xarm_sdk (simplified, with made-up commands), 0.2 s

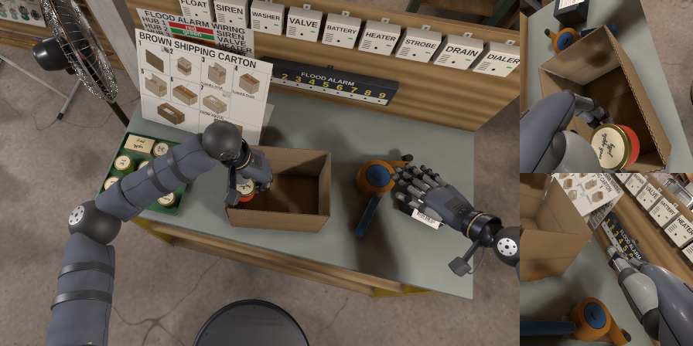R 473 -389 230, 18 13 -97, 80 56 23, 27, tips 55 104 74, 26 141 100, 4 151 106, -17 144 98, -40 123 85. L 509 18 236, -5 34 -94, -15 93 34, 48, tips 15 -13 125, 24 -77 125, 6 -75 125, -10 -42 56, -22 -42 51. Base. Camera 242 -37 992, 37 3 -93, 5 -100 -1
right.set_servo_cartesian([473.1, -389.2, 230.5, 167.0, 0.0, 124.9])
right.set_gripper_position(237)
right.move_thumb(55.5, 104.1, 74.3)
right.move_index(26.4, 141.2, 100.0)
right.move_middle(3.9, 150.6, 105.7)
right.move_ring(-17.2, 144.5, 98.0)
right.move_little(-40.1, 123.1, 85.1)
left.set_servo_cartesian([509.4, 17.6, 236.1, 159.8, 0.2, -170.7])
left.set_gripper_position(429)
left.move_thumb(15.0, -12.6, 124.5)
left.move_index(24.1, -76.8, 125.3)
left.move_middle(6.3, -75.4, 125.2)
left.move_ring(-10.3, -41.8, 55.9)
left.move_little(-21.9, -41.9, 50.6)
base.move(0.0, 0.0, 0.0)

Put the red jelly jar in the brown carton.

right.set_servo_cartesian([473.1, -388.3, 230.9, 167.0, 0.0, 124.9])
right.set_gripper_position(240)
right.move_thumb(55.3, 103.4, 74.5)
right.move_index(26.8, 144.4, 95.6)
right.move_middle(3.9, 153.5, 101.5)
right.move_ring(-17.2, 144.3, 98.1)
right.move_little(-39.7, 122.6, 85.1)
left.set_servo_cartesian([504.3, 4.1, 198.9, 159.8, 0.2, -171.7])
left.set_gripper_position(297)
left.move_thumb(16.0, -29.4, 122.6)
left.move_index(22.8, -67.4, 124.4)
left.move_middle(6.3, -66.8, 123.0)
left.move_ring(-10.6, -42.1, 55.7)
left.move_little(-21.4, -41.9, 50.4)
